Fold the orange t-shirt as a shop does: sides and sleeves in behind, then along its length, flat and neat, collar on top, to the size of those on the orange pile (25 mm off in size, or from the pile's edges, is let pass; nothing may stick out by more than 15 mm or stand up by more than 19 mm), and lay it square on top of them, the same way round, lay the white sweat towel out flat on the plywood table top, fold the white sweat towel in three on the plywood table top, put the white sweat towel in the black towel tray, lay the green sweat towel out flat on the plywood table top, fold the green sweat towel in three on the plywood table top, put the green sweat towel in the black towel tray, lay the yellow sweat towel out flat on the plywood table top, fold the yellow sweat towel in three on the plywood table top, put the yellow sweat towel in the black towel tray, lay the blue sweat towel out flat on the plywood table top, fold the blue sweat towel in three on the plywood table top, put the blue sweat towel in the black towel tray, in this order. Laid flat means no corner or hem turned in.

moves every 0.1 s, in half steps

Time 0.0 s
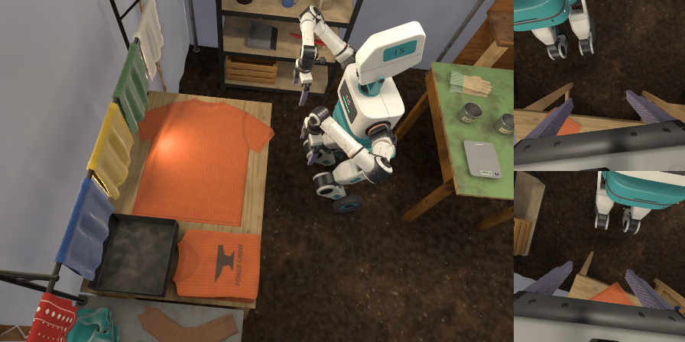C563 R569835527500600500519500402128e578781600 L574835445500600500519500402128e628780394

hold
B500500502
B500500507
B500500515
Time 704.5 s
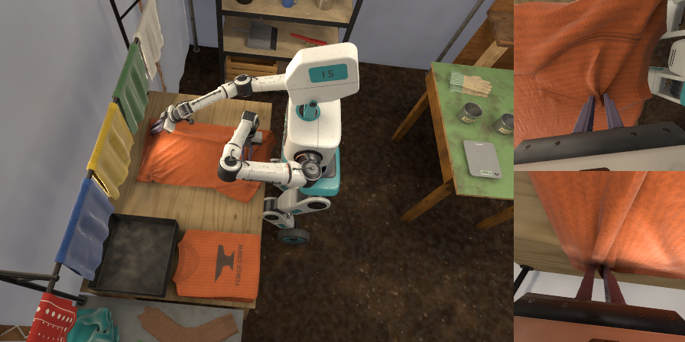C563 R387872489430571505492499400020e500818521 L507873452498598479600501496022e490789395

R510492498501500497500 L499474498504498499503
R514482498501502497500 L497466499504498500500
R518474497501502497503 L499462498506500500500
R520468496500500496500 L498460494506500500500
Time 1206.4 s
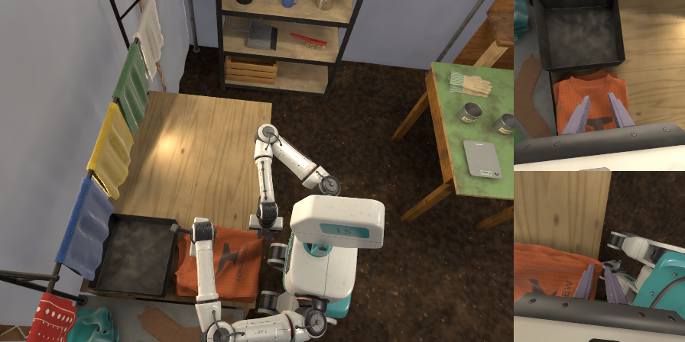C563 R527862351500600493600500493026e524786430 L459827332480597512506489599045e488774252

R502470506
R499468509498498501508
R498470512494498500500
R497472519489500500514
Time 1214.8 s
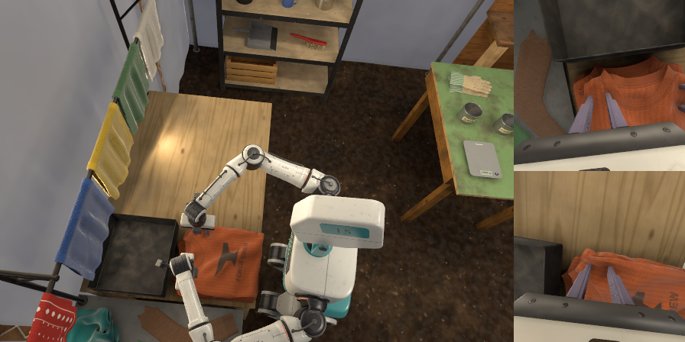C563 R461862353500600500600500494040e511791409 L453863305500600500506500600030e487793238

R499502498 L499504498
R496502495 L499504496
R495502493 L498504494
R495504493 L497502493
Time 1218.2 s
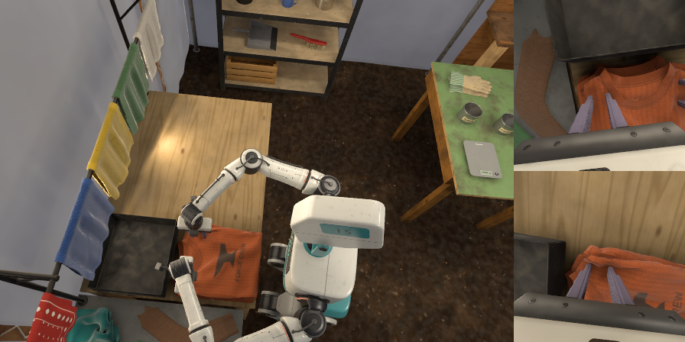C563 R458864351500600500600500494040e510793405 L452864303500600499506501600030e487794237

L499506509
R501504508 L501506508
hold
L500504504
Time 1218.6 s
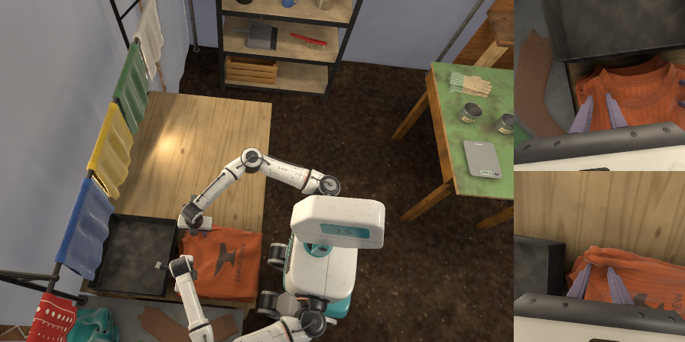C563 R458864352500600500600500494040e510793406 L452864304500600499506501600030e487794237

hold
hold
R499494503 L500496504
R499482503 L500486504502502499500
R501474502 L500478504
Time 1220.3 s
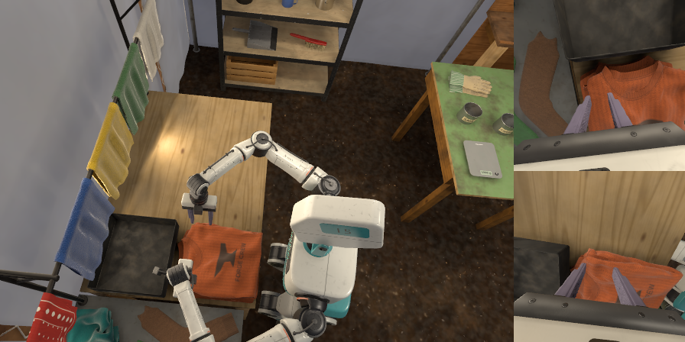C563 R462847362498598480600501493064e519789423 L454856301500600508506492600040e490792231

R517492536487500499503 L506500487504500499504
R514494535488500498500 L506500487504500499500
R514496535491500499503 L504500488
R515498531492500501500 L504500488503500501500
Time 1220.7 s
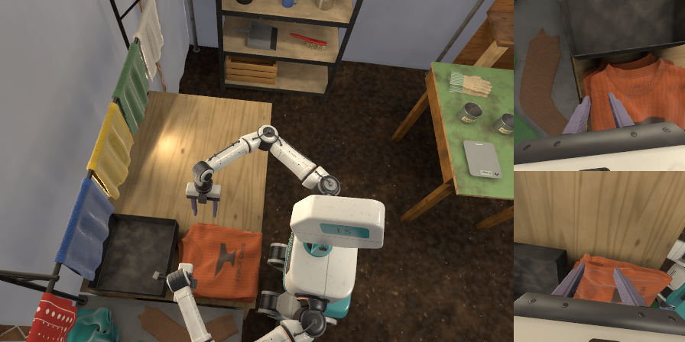C563 R465846369498596472600500493070e525791432 L454856298501600510507490599044e492792227

R513500527492500501500 L504500490503500501500
R507500517 L502500495502500499500
L499500498502500499503
hold
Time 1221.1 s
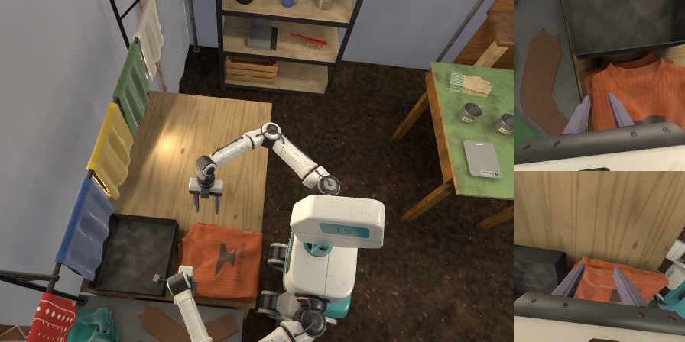C563 R467846372498595470600500493070e528793436 L455856297500599511507489599044e493793225

hold
hold
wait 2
L502506499
L504512499
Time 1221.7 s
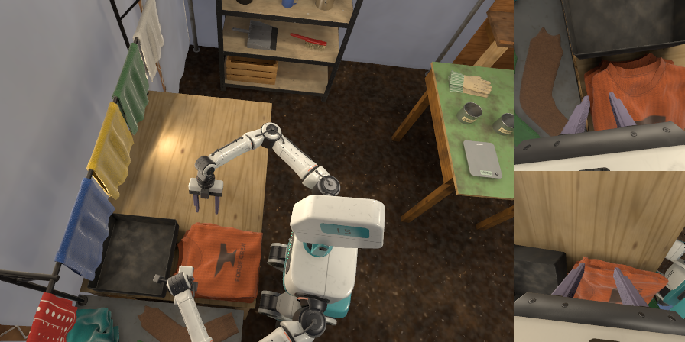C563 R467846372498595470600500493070e528793436 L455856297500599511507489599047e493793225

L506518498
L505518496
L505520496502500499500
L506522498
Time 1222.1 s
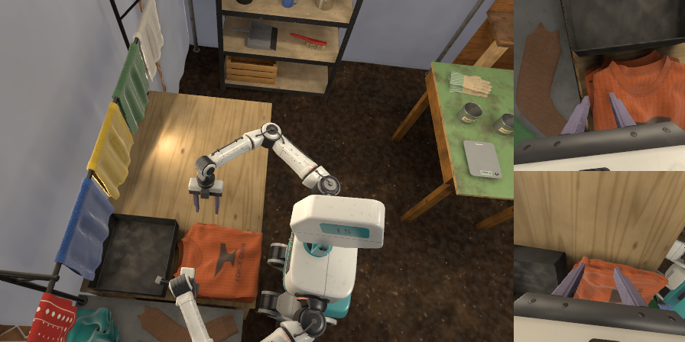C563 R467846372498595470600500493070e528793436 L456860296501599512506488599047e494795223

L506522498502500499500
L506518498
L506516498
L504514499502500499500
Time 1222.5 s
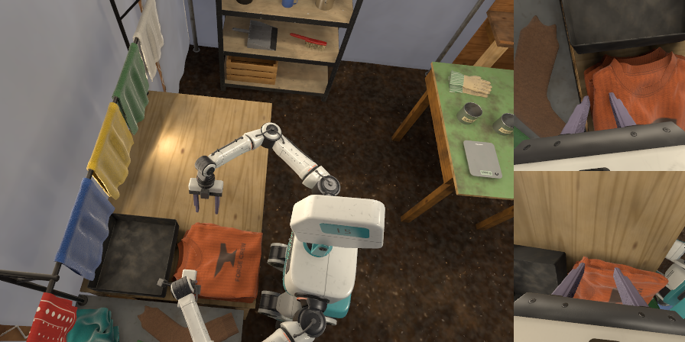C563 R467846372498595470600500493070e528793436 L457864296501599513506487599047e494797222

hold
L502504499
hold
hold
L503506501500500500496
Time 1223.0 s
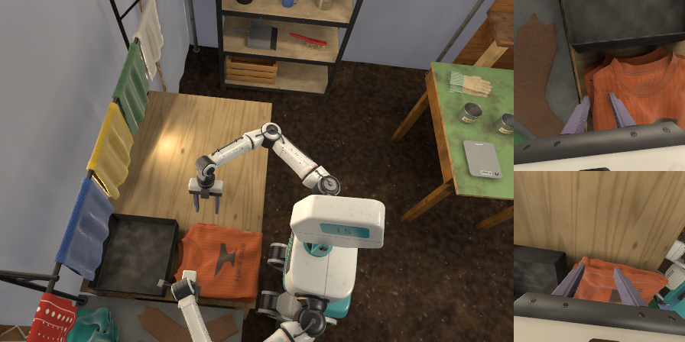C563 R467846372498595470600500493070e528793436 L457865296501599514506486599047e495797222

L503508503502498499491
L504508505
L502506506504500499487
L501506504504502499500
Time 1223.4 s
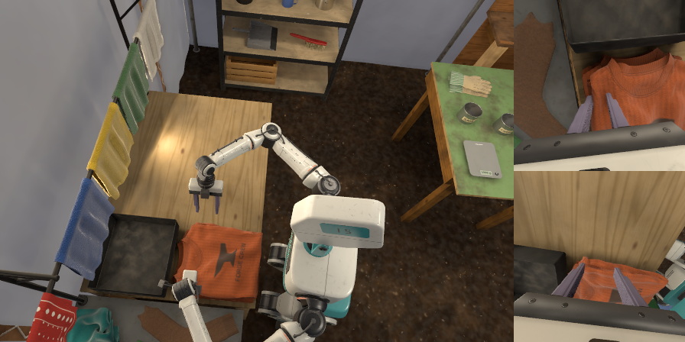C563 R467846372498595470600500493070e528793436 L457865297501599517505483598033e495798221

L501508504504502499495
L502508506504500499500
L501506504506500498496
L502506506507500497500
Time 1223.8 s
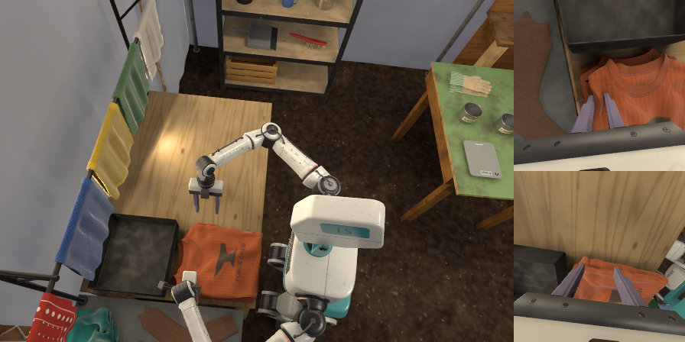C563 R467846372498595470600500493070e528793436 L458865298501598521506479598024e496799220

L501508504506500500495
L502508506508500499500
L501506504508500499496
L502508506506500498500
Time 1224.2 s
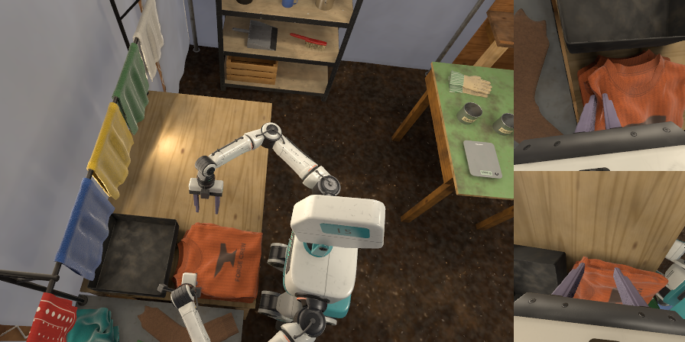C563 R467846372498595470600500493070e528793436 L458865299501596527505473596016e497800218

L502506506504500499497
L502506506
L502506506502500499497
L502506506500500500493
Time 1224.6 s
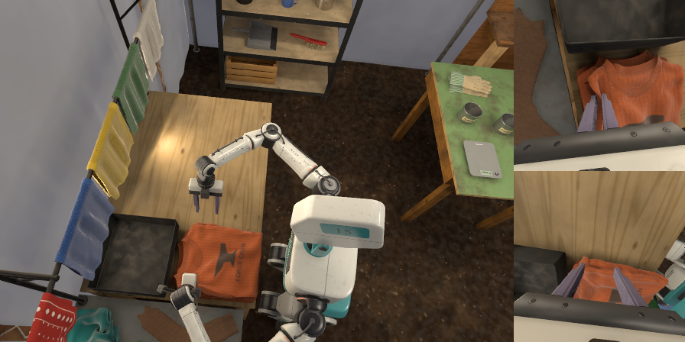C563 R467846372498595470600500493070e528793436 L458865300501596529505471596012e498800217

L501506504499500498494
hold
hold
hold
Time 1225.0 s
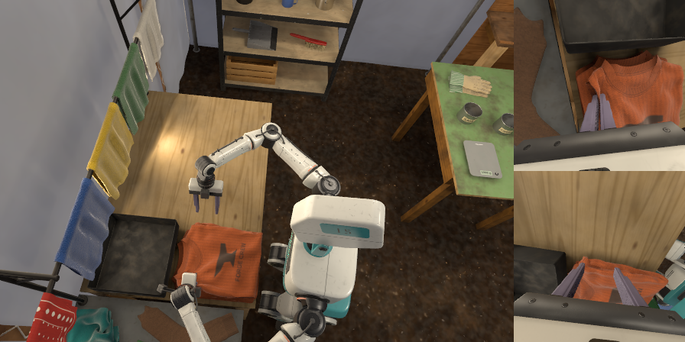C563 R467846372498595470600500493070e528793436 L458865300502596529505471596005e497800218

L503508501500500500490
hold
hold
hold
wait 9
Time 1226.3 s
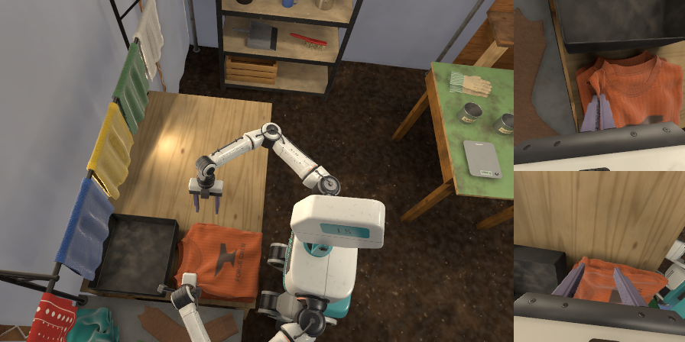C563 R467846372498595470600500493070e528793436 L458865300501596529505471596004e498800217

L503502501501500497500
L502496499506502498500
L501492497507502497500
L499488496508500499500
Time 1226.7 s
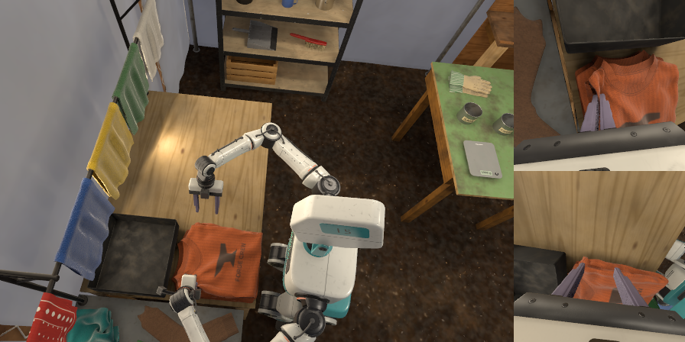C563 R467846372498595470600500493070e528793436 L458863299503594533506467594004e499801216

L499486496510500498500
L498486494511500500500
L497490493513500499500
L499494492513500499500
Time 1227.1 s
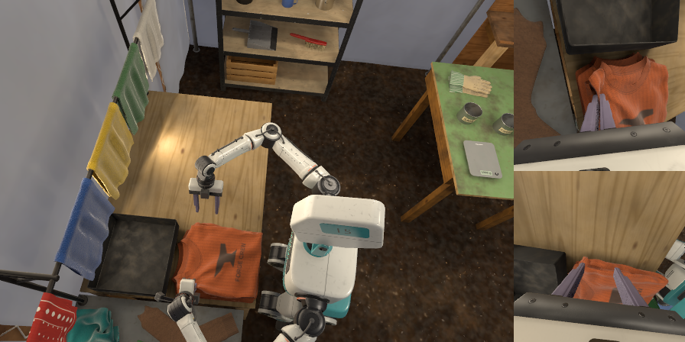C563 R467846372498595470600500493070e528793436 L457861298503591541506459591004e502801212

L498496490513500499500
L498496490513500499500
L498498490510500498500
L499500492508500499500
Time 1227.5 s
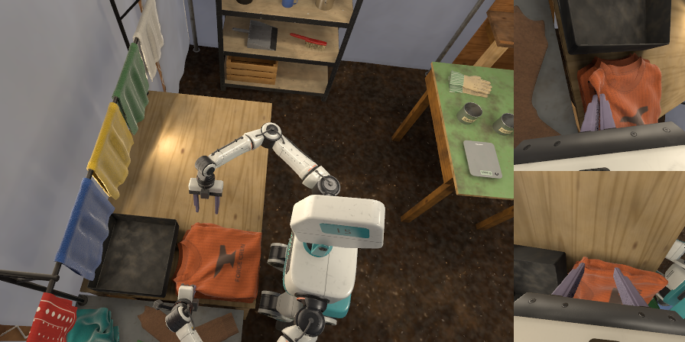C563 R467846372498595470600500493070e528793436 L457860296504588548505452588004e505803209

L499500496506500500500
hold
hold
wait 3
L502502499
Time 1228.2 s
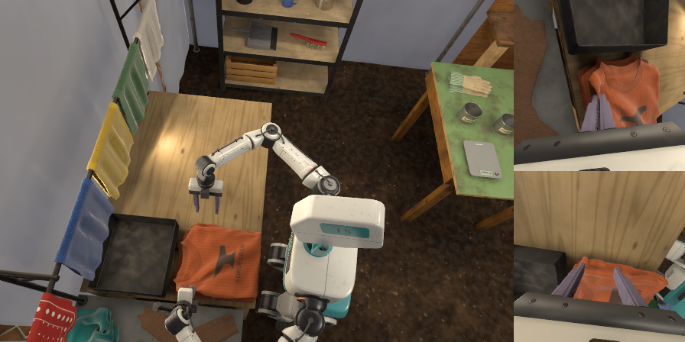C563 R467846372498595470600500493070e528793436 L457860296504587550505450587004e506803208

hold
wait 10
L499502503
L500506506498498501500
L500508506
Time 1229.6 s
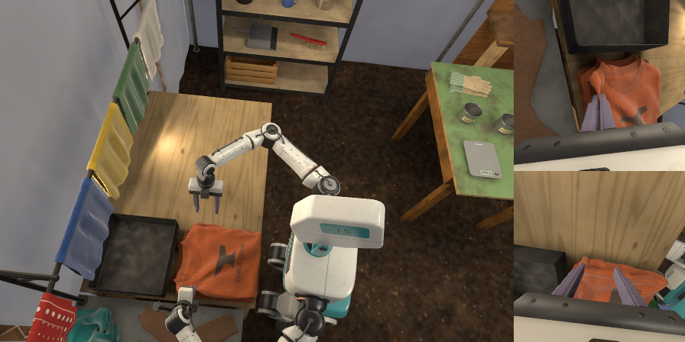C563 R467846372498595470600500493070e528793436 L457861296504587549505451587004e506803208

L500508506496500501500
L503508507
L503508507498500501500
hold
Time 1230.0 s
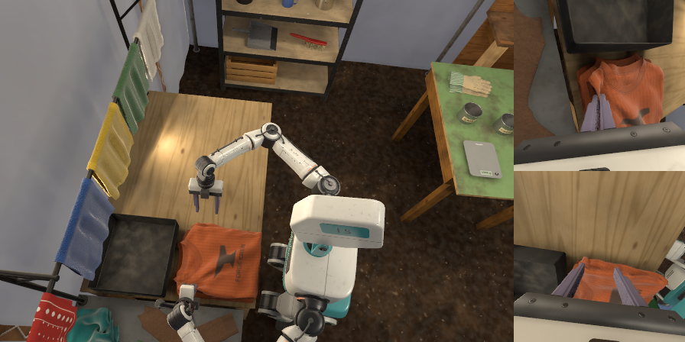C563 R466846372498595470600500493070e528793436 L458863297503588547505453588004e505804209

hold
hold
L500500500500500500518
hold
hold
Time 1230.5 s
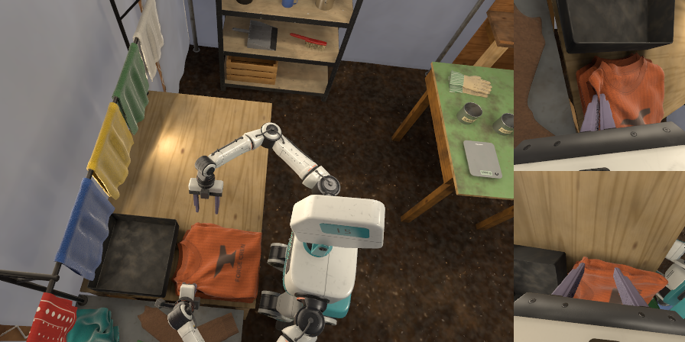C563 R467846372498595470600500493070e528793436 L458863298503588547505453588015e505804209

hold
hold
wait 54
L499494492497500499500
L498486486494500500500
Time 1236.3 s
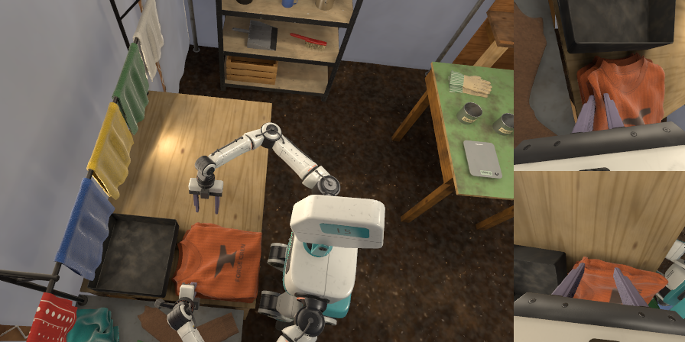C563 R466846372498595470600500493070e528793436 L457862297503589546505454589022e505803209

L499480481492500501500
L499476481489500500504
Re500502500 L498474486484500502500e489474511
L496472491478500505506
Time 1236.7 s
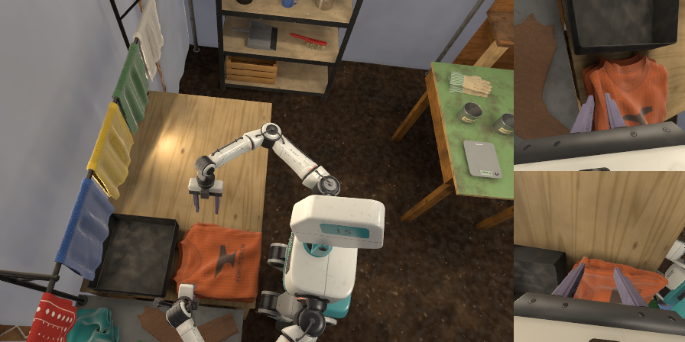C563 R467846372498595470600500493070e528793436 L457857293502593537506463593028e504800210

L497472493474498504500
L498472494475498503500
L499474496478500505500
L499478498483500505500
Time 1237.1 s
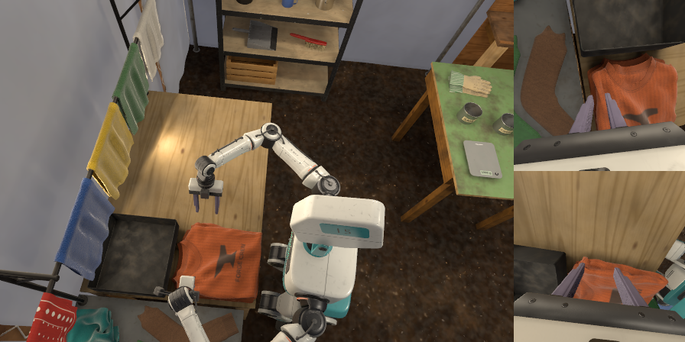C563 R467846372498595470600500493070e528793436 L457851292498598520506480598028e499794215

L500488500490500502500
hold
hold
hold
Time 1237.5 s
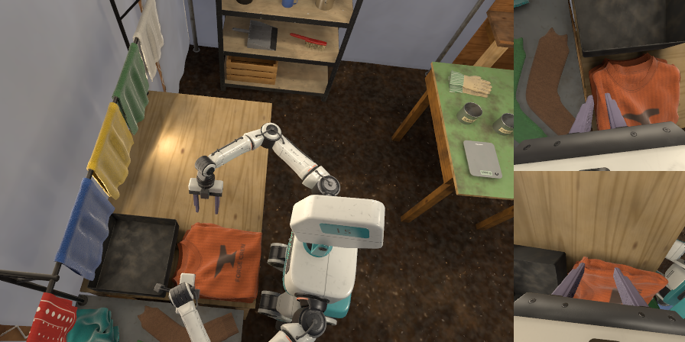C563 R467846372498595470600500493070e528793436 L457850292498598517506483598028e498792217

R500498504497500499500 L500492511500500500503
R501498508496500500503 L500484522499500503504
R501500513496500500500 L501480530497500503500
R501500513496500500504 L505480533496500501506
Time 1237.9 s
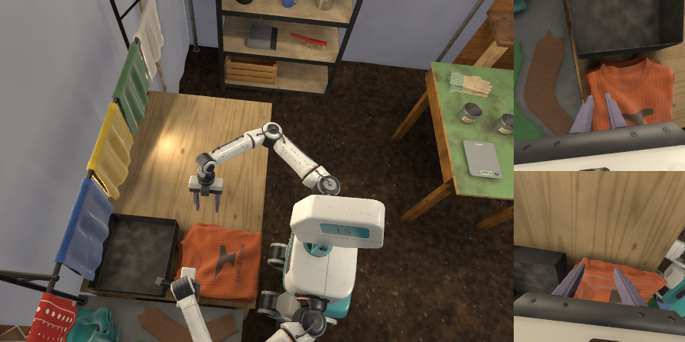C563 R467846374498594467600500493071e529794437 L457847297496599516506484599028e496791220

R501498513494500500500e513496512 L503478535496500501500
R502498514494500500500e513496512 L502478538497500503507
R502498516494500500500e511506511 L504480542495498504500
R502500514494498500504e511510511 L505482543495498504500
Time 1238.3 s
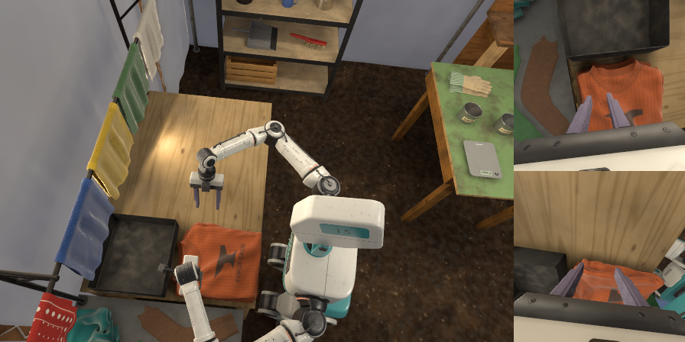C563 R467845377498593463600500494078e532794440 L458842305494599513506488599035e492788228

R500500517494500500500 L503482546495500504500
R502500516494500500500 L503484546495500504504
R502500514492500501500 L502488549495500504500
R500500515492500501503 L503492550495500504500
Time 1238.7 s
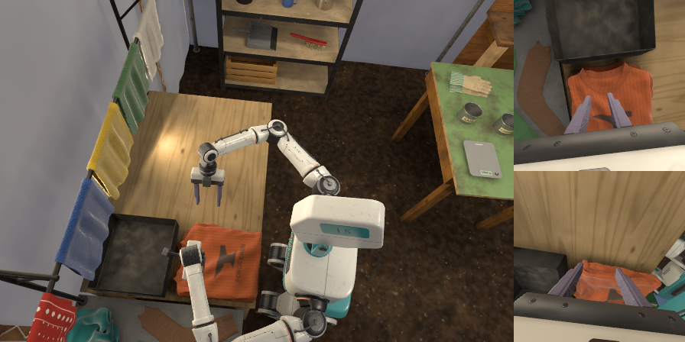C563 R467845381498591458600500494081e535796442 L458839316491599509506492599039e489784238

R500500515494500500500 L504496552497500503500
R502500514494500500500 L505500554497500503500
R503502514494500500500 L505502554
R502502514494500500500 L505504554499500503500
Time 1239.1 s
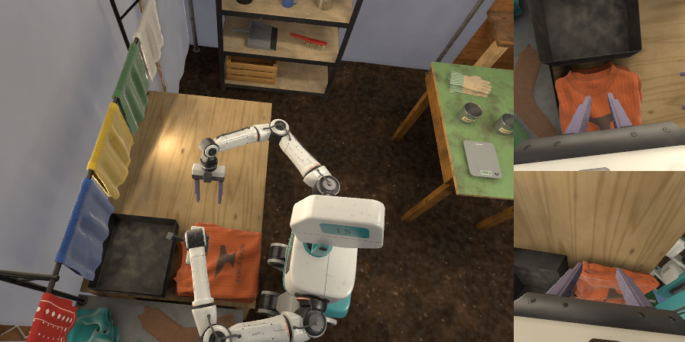C563 R468845384497588453600500494081e537797444 L459839328489599506506494600039e486782250

R502502514494500500500 L504508552499500503500
R503502514494500500500 L504510552496500501500
R503502512496500500500 L504510552
R501504513496500500500 L504512552499500503500
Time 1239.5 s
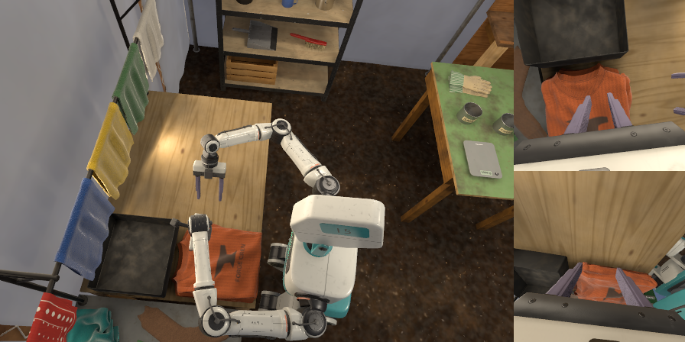C563 R468846387497586450600500494081e539799446 L460841339488599504506497600039e485782262

R502504510496500500500 L504516548499500503500
R504504509496500500503 L503518546
R504504509496500500500 L503518544499500503500
R501504508496500501500 L502518542499500503500
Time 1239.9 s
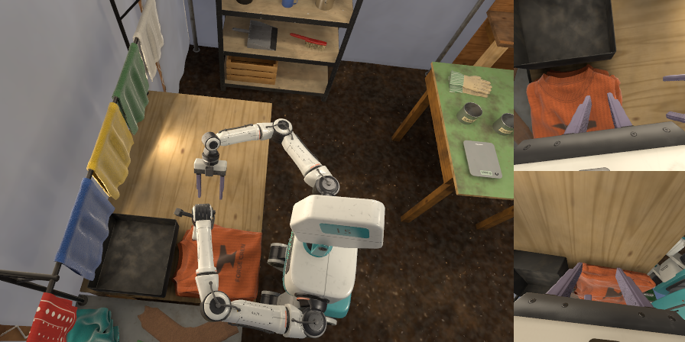C563 R469847389497585447600499494081e541800447 L461845349487599503506498600039e485783272

R501504508496500501500 L503518540498500501500
R503504507496500500500 L503520535498500501500
R502504506496500500500 L502518532
R501502504 L500516528499500503500
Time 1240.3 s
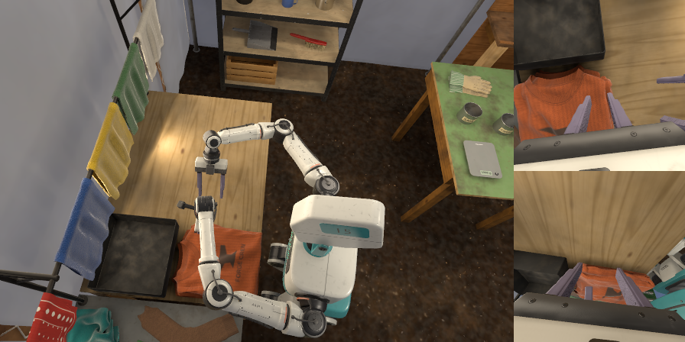C563 R469848390497583444600500494084e543802448 L461849356486599501506499600039e486785281

R501500502498500501500 L500510517
hold
hold
hold
